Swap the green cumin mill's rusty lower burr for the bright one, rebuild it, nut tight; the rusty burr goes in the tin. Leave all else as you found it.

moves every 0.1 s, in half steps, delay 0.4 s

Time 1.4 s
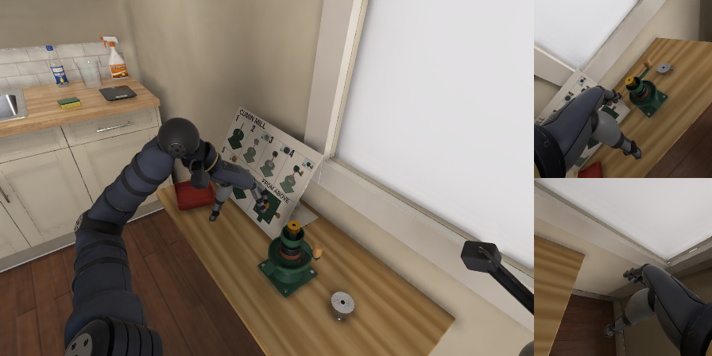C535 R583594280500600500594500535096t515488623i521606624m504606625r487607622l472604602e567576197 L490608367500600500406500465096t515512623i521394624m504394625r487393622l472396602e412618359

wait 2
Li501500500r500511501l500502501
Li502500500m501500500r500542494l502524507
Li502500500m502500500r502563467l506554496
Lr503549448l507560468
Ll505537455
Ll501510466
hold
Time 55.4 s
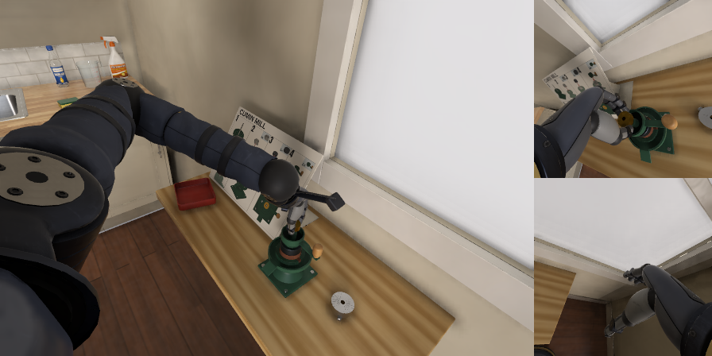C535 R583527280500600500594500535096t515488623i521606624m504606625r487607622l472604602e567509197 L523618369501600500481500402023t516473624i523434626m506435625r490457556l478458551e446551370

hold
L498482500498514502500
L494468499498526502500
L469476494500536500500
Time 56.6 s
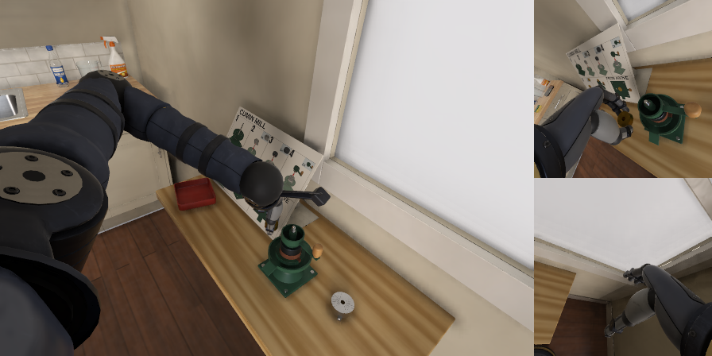C535 R583527281500600500594500535096t515488623i521606624m504606625r487607622l472604602e567510197 L504619365500600501476501403023t515473624i524434625m506435625r490457556l478458550e425541366

L490600497500522498500t501485496m501505499
L496592501500518498500
L498580500500514500500
L500558498500510500500
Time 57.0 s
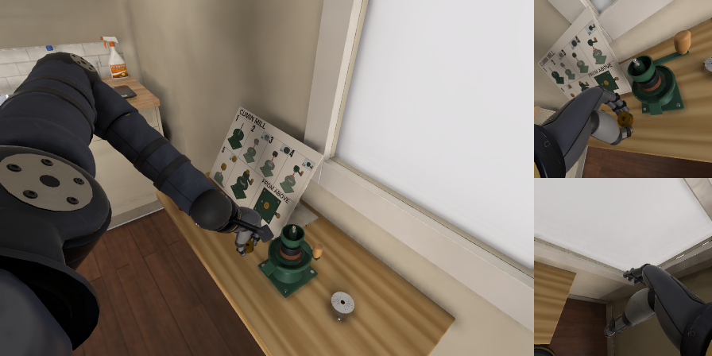C535 R583527280500600500594500535096t515488623i521606624m504606625r487607622l472604602e567510197 L495635362499600500452500412023t515473624i524434625m506434625r490457556l478458550e422539364

L500536498500506500500
L500516500
hold
hold
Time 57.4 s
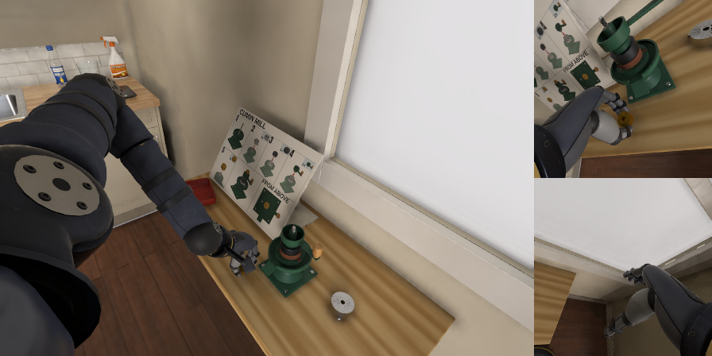C535 R583527281500600500594500535096t515488623i521606624m504606625r487607622l472604602e567510197 L493657362500600499439499421023t514473624i524434625m507434625r490457556l478458550e430549367

hold
Lt501488497i499507498m500504498
Lt500496499i500502499m500501499
Lt500501500i500499500m500499500
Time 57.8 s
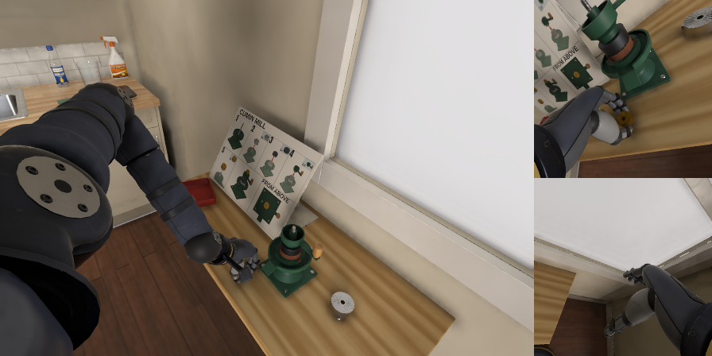C535 R583527280500600500594500535096t515488623i521606624m504606625r487607622l472604602e567510197 L493660362500600500437500422023t514473624i524434625m507434625r490457556l478458550e431551367

Lt500502500i500498500m500498500
Lt500503500i500497500m500497500
Lt500504500i500496500m500496500
Lt500511500i500489500m500489500r500502504l500501504
Lt501518500i500482500m500482500r500501504l500501503
Lt501516500i499484500m500483500r500502506l501502505
Lr500500504l500501502
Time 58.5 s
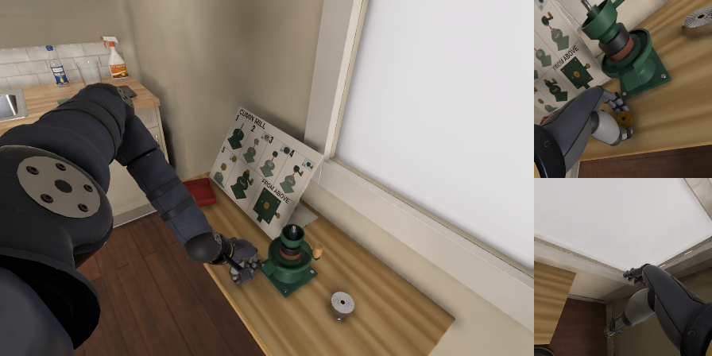C535 R583527281500600500594500535096t515488623i521606624m504606625r487607622l472604602e567510197 L493660362500600500438500422030t514476624i524431625m507431625r490457556l478458550e431551367

Lt500504500r500499503l500500502
Li500499500r500500502l500500502
Lr500500502
L500498500l501500502
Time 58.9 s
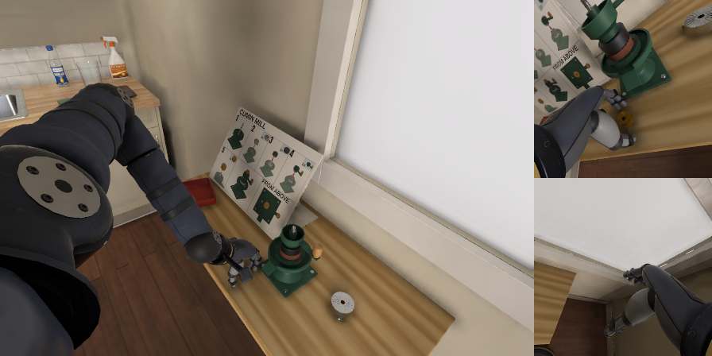C535 R583527280500600500594500535096t515488623i521606624m504606625r487607622l472604602e567510197 L493660362500600500438500422062t515492624i524414625m507414625r490459560l478460554e431551367

L500494500r500500501
L500476500r500501501l501500501
L500452500l500500501
L502424500r500501501
L502402500l500501501
